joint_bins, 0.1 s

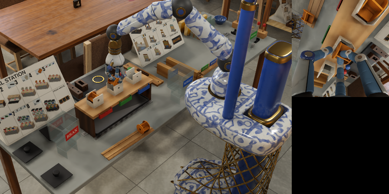R joints -33 39 4 83 -2 58 36, 491 318 237, 0 2 -100, 100 2 0, 15, tips 0 -31 147, 7 4 146, -6 4 145. Torso joints 586. Base. Camera -670 1358 1342, 53 -58 -62, -73 -68 1

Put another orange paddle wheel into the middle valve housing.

128 129 128 128 128 127 128 35 128 128 128 128 128 128 128 128 128 128 128 128 128
